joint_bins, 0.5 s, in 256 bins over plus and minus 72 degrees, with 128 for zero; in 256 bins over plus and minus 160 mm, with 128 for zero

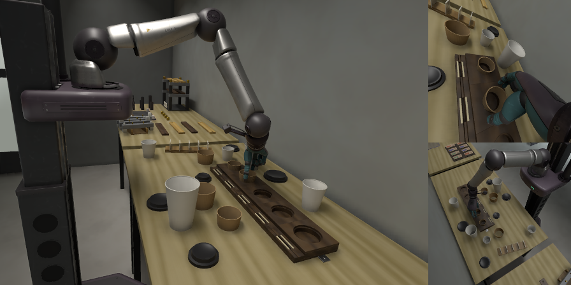R joints 4 73 -29 85 -88 -59 45, 557 -92 59, -5 3 -100, 65 76 -1, 80, tips 15 -1 125, 24 94 125, 6 94 125, -10 40 66, -21 39 60. Torso joints 875. Base. Camera 68 -852 448, 39 87 -30, 92 -39 7

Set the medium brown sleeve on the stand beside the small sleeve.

134 120 122 136 122 120 123 217 128 127 128 128 128 128 128 129 128 128 128 128 128 128 128 128 128 128 128
